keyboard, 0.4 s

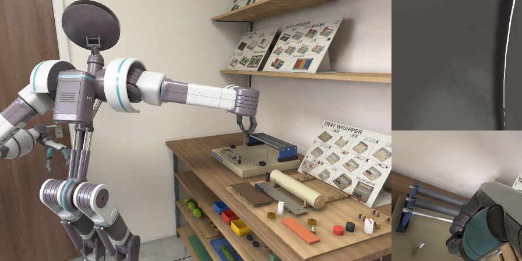R 298 406 1623, 12 99 -1, 99 -12 -3, 9, tips 21 43 153, 30 72 155, 6 72 154. L -773 553 1471, 17 89 -43, -98 19 2, 93, tips 21 -1 153, 30 -115 154, 6 -115 154. Base. Camera 1397, -1 24 97, 100 2 0

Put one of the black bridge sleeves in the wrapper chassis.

R> a6 f13 w39 q3 j6 x9
